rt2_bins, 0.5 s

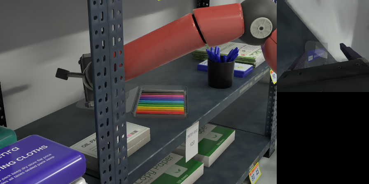R 242 -671 112, -53 -75 -39, -23 -32 92, 110. Camera 1027 53 469, -77 -54 -34, -56 83 -2

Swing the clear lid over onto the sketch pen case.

0 115 111 104 120 135 117 0
